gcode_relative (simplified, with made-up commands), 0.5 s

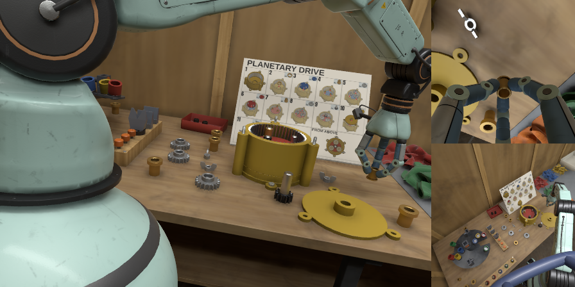R 376 -548 71, 1 0 -100, 7 -100 0, 15, tips 0 -14 146, 14 8 147, -14 8 146. Base. Camera -334 -211 342, 93 7 -35, 12 -99 12

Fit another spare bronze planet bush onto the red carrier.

G91 G1 X26.4 Y104.4 Z77.0 A0.2 B0.3 C-4.7 S0.2
